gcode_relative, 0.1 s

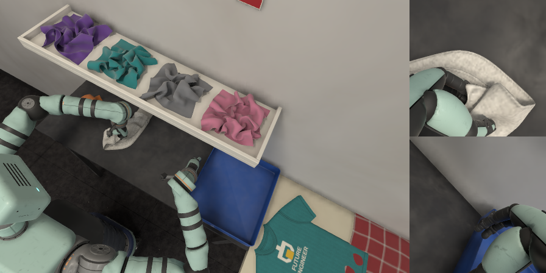R 556 -338 906, 9 1 -100, 100 0 9, 68, tips 12 -1 105, 18 79 105, 3 79 105. L 541 65 832, -41 65 -64, -35 54 77, 14, tips 13 -26 104, 18 -53 105, 3 -53 105. Base. Camera 281 -426 1776, 45 11 -89, 45 -89 12

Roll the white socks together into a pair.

T2 G91 G1 X2.3 Y-3.8 Z-0.2 A-1.1 B-0.3 C0.0 S15.3
